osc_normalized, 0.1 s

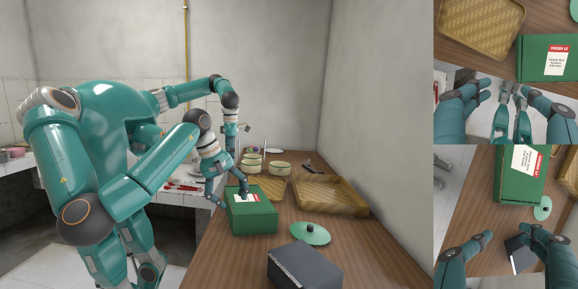R 476 -101 157, 35 21 -91, 78 48 40, 44, tips 0 -31 145, 12 30 147, -12 30 147. L 400 209 186, 4 1 -100, 31 -95 0, 50, tips 0 34 145, 12 -32 147, -12 -33 147. Base. Camera 596 -640 436, -28 93 -22, 96 29 0

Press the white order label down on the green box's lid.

done
